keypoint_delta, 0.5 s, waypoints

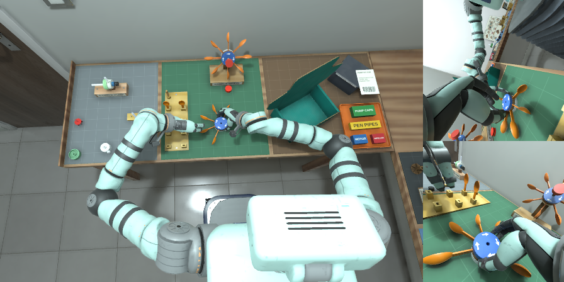R 45 937 339, -36 92 -16, -39 1 92, 49, tips 10 10 105, 19 72 105, 3 71 106. L -63 860 294, 32 89 32, -95 28 17, 21, tips 13 -22 104, 18 -56 105, 3 -56 105. Base. Camera 967, 0 96 27, 100 0 0

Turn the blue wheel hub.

R503501474462500554523499534t500512499i499492500m500495500 L438475563529509431526491476t500500500i500500500m500500500 B500500500
